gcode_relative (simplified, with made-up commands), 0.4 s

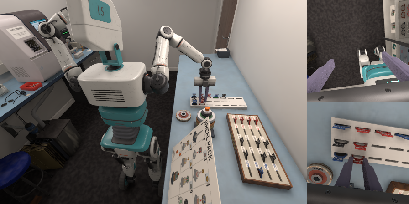R 245 -494 61, -19 -1 -98, 4 -100 0, 25. L 335 163 433, 0 0 -100, 0 -100 0, 128. Base. Camera -566 -377 700, 75 22 -62, 20 -97 -11

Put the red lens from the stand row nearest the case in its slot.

T1 G91 G1 X-0.1 Y-1.8 Z43.7 A0.1 B0.0 C-1.5 S0.0
